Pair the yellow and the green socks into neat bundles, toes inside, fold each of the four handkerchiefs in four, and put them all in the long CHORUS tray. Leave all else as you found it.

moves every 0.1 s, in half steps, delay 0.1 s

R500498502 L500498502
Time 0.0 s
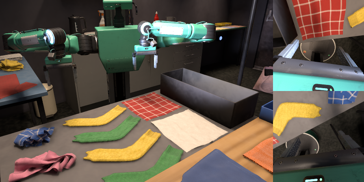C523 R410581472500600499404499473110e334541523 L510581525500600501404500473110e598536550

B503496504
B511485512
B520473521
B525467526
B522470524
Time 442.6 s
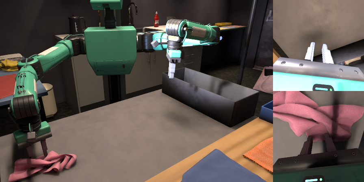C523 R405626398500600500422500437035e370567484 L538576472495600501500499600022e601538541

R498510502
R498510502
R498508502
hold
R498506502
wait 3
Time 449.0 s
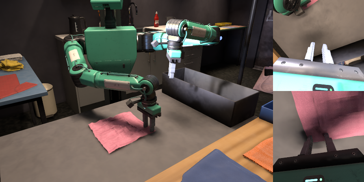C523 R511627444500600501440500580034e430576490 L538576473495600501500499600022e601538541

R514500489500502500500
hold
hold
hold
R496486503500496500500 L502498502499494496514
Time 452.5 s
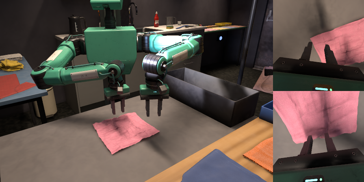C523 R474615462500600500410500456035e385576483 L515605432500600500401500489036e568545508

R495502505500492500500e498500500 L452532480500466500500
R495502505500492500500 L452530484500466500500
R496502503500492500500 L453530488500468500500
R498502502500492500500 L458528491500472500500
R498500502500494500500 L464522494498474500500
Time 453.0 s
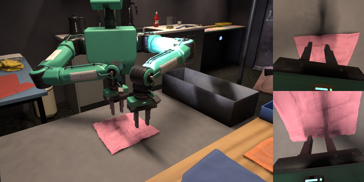C523 R473616463500600500414500449035e384575483 L502614427500600501408501460036e557550502

R498500502500496500500 L475516498498480500500
L484510499498486500500
R500500502500498500500 L492504499500492500500
R500498502
hold
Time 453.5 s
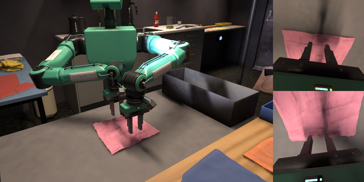C523 R473617463500600500416500446035e383575483 L496618426500600500416500446036e552552500

hold
hold
R501526492500498500500 L504528501e496514499
R503550483 L510554500498498500500e500524500
R502544487500498500500 L510548500
R501514496
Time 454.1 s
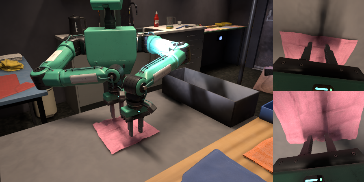C523 R473622461500600500417500445035e384578484 L497624426500600500416500445036e552554500

hold
hold
hold
hold
R498502502 L498502502
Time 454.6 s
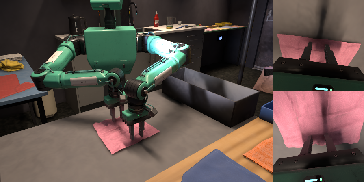C523 R474624460500600500417500444035e384578484 L498626426500600500417500445036e553555500

R498510502 L498510500502498500500
R500518500 L500516500
R500518500 L500518500
R500516502 L500516502
R498512502 L498514502
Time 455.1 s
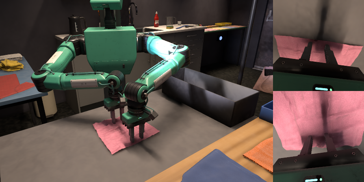C523 R474627460500600500417500444035e384580484 L498630425500600501417500444035e551557500

R498512502 L498512502
R498510502
R498508502 L498508502
R498506502
hold
hold
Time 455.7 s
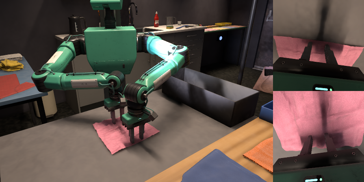C523 R474627460500600499417499444035e384580484 L498630425501600500417501444036e551558500

R498506502500500500490 L498506502500500500490
R498506502500500500490 L498504502500500500490
R501504504502500500490 L500504502500500502490
R500504502502500500490 L500504502500500502490
R500504502502500500493 L500504502500500500491
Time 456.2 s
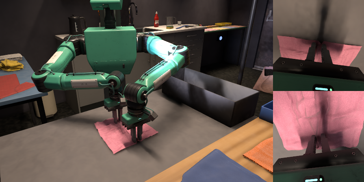C523 R474627460500600499417499444015e384580484 L498630425500600500417500444016e551558500

R498504502500500500492 L498504502500500500492
R498506502500500498494 L498506502500500500495
R498504502500498500495
hold
R500506502502500500500 L500504502
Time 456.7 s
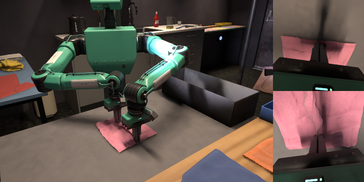C523 R474627460500600499417499444002e384580484 L498630425501600500417500444002e551558500

hold
hold
R500504502500500500500
L498506502
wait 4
R498488502 L501488504
R498470502 L501470504
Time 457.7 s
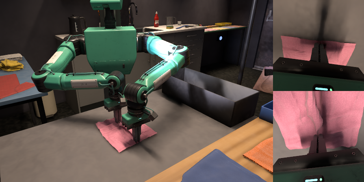C523 R474627460500600499417500444002e384580484 L498630425501600500417501444002e551557500

R501446504 L501444504
R501432506 L499428506
R501424506 L501420508500500502500e505464503
R503426508 L504424509e505464503
R506426511e511452492 L508424511e510462508
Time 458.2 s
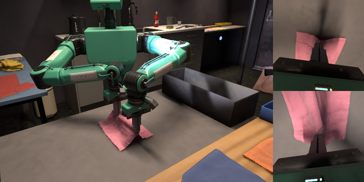C523 R474612461500600500417500444002e385572483 L498614426500600500417500444002e554549501

R511430514502500502500e513436492 L513428516e514466510
R522434522e521440492 L523432524500502500500e525470514
R532440531e532454494 L534440531e539470524
R541452539e536452498 L543454539500500500500e547482526
R548464542e540452499 L548464542e552486531
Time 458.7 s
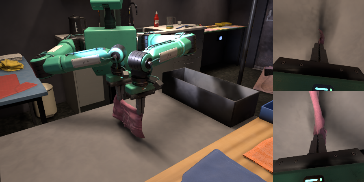C523 R479597466500600501417500444002e389561481 L503599431499600500417500445002e560541505

R555478545e547470502 L553478547e557492535
R555490547 L557490547e557496537
R555496549 L557498549
R555500549 L557500547
R557500549 L557500549
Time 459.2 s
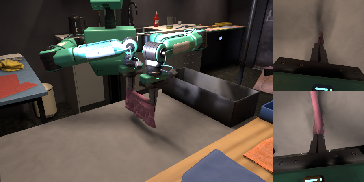C523 R494592478499600501417500444002e404553481 L519594443499600500417499444002e579539517

R557500549 L557500549
R557500549 L557500547
R555502547 L555502545
R550502542500500498500 L550502542e540502544
R543502537 L543502539
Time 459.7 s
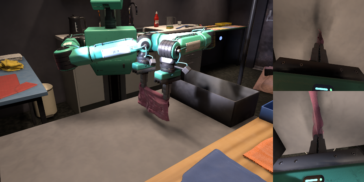C523 R509593490500600501417500444002e419553484 L534595455499600500417499444002e593541529

R532500529 L532500529
R522500520 L522502520
R510500510 L512500510
hold
hold
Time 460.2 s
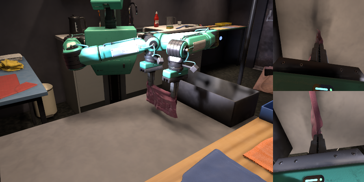C523 R516594495500600500417500444002e425554486 L541596460499600500417499444002e597541534

hold
R498498502
hold
hold
hold
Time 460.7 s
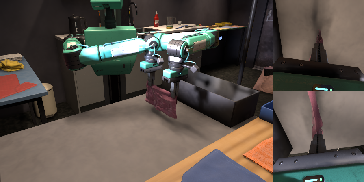C523 R516594495500600500417500444002e425554486 L541596460499600500417500444002e597541534

hold
hold
hold
hold
hold
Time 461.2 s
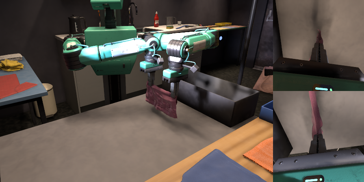C523 R516594495500600500417500444002e425554486 L541596460499600500417500444002e597541534

hold
hold
hold
hold
hold
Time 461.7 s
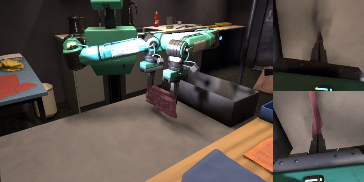C523 R516594495500600500417500444002e425554486 L541596460499600500417500444002e597541534

hold
hold
hold
R484496493 L484496493
R471496483 L469494483
R452496470e457494487 L450494472
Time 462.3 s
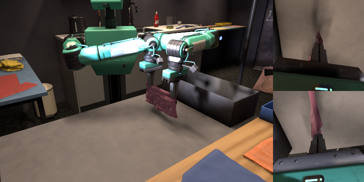C523 R515593494500600500417500444002e424554486 L539595459499600500417499444002e596541534

R443496463e447496487 L443494465498500498500e457490453
R438494462 L438494462
R438496462500500502500 L438494460
R440498462 L438498460
R440496460 L438496460
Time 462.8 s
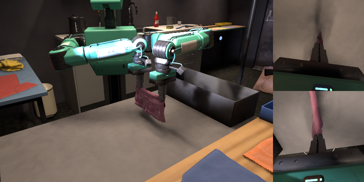C523 R499593483500600501417500444002e408554482 L523595448500600500417500444002e583540520

R438496460498500500500 L436496462
R438498460 L436496462
R438500462498500502500 L438500460498500500500e440498460
R440504462 L440502460496500503500
R445506465496500503500 L445504465
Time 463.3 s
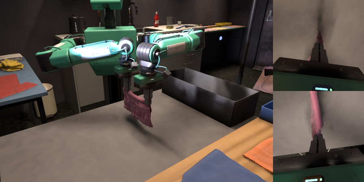C523 R483593473499600500417499444002e393555481 L507595438499600499417499444002e568539509

R452508470496500503500 L452508472498500502500
R463508476e470498501 L464508478498500502500
R475506484498500502500 L475506484496500503500
R487502494
L496500501
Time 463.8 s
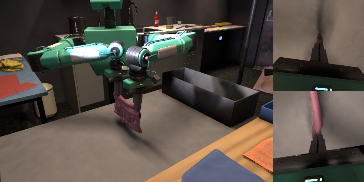C523 R475595467497600498417496444002e386554481 L499597432497600497417496444002e561541505

hold
R500498502
hold
hold
hold
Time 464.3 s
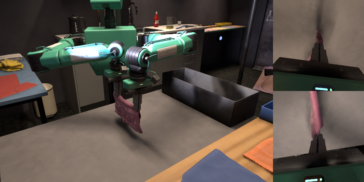C523 R475595467497600498417496444002e386554481 L499597432497600497417496444002e561541505

R503506504 L503506504500500502500
R507516505498500502500 L505514507
R512526510497500505500 L512524510499500504500
R517530513497500505500 L518528511497500505500
R521530517497500505500 L523530514495500507500
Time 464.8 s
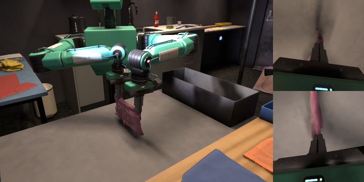C523 R476599468495600496417494444002e387556481 L500601433495600497417494444002e563543506

R521528517495500507500 L521528517495500507500
R524526518494500509500 L524526518495500509500
R524522520494500509500 L524522520494500509500
R526520520494500509500 L526520520494500509500e541516527
R526520520494500509500 L526518520494500509500e539514528
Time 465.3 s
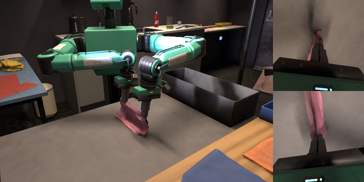C523 R483606472488599492418485445002e396558481 L507608438488599492418486445002e574548511

R526520522494500509500 L528518519494500509500e540516530
R526520522493500507500 L528520519494500509500
R524520520493500507500e543486504 L526520520494500509500
R524522520494500509500e546472506 L524520520494500509500
R524520520494500509500e548476510 L524522520494500509500
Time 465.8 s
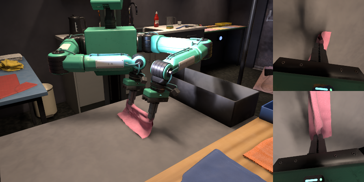C523 R491613477479597486420474446002e410555482 L515614443479597486420474446002e586553521

R524522520494500509500 L524522520494500509500
R524522518494500509500 L526524520494500509500
R524518520494500509500 L525516518494500509500e528512532
R524520522494500509500 L526520520494500509500
R526520522493500507500 L524520520494500509500
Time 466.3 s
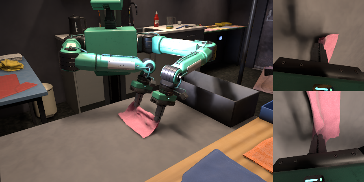C523 R498618482470593481422464448002e422555485 L521620448470594481422465448002e595558531

R526520520493500507500 L526520520493500507500
R526518520495498507500 L526518520495500507500
R524516520497500505500 L525514518497500505500
R520512519497500505500 L522512519497500505500
R515508514496500503500 L515508514
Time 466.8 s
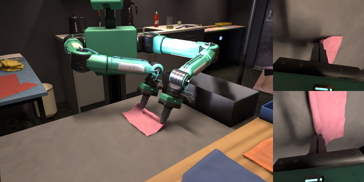C523 R504624487465591477425458449002e433558489 L528625452465591477425458449002e602562539

R510504508496500503500 L510506510498500502500
R505502505 L505502505498500502500
hold
hold
hold
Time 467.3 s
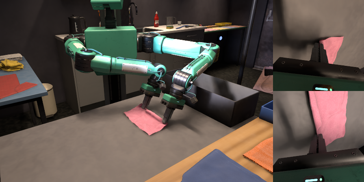C523 R506624488464590476425456450002e436558490 L530626453463590476425456450002e603563542

R498498500500500500520 L498496500500500500520
hold
L498498502
hold
hold
hold
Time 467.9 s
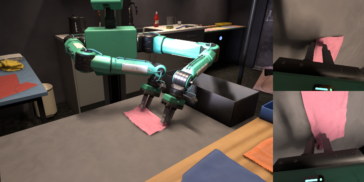C523 R506624488463590476425456450022e436558490 L530626453463590476426456450022e603563542

R508484509502500498500 L507484507501500496500
R513468516503500495500 L515468514503500493500
R500456512508500488500 L509454515506500489500
R476454504513500481500 L492452512509500484500e488466476
R446458493515500479500 L473458507511500482500
R429466490513500479500 L465466510513500481500
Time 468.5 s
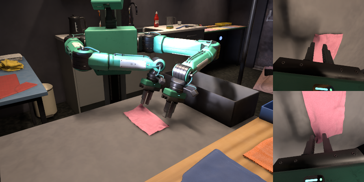C523 R506617490470594481422465448022e430556488 L532619456470593480423464448022e603558541

R423476491513500481500e391500471 L464476513511500484500
R421484490513500483500 L462484513509500484500
R419492488512500486500 L458492516510500486500
R416498486510500486500 L454500516508500488500
R418500484508502488500 L452504515506500491500
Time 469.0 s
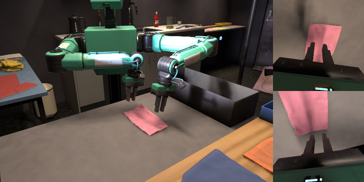C523 R487612487487599491418484444022e402557481 L523613458484598489419481445022e596551531

R418500484508500490500 L450504515505500493500
R418502484508500490500 L450506517505500493500
R418502482506500491500e399508514 L450508517506500491500
R417502478506500489500 L448508517506500491500
R420500474508500488500 L450508517506500491500
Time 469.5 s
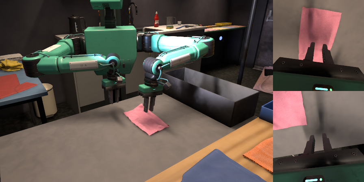C523 R464612482498600498417497444022e369561484 L509616462493600495417491445022e585551520

R423500467510502488500 L453510519505500493500e460492467
R430500462510500488500 L456514518505500493500e462498468
R442500458508500488500 L462514517505500495500e467502473
R456498457506500489500 L468514516503500495500
R473502464505500491500 L480514512
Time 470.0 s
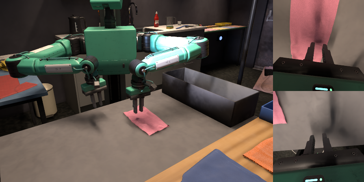C523 R447612474508600506418510444022e352563490 L499618466499600499417498444022e578550514

R490496469503500493500 L489506506502500498500
R499498484 L497504505
L498500502500500500500
R500498502500500500500 L500498502
hold
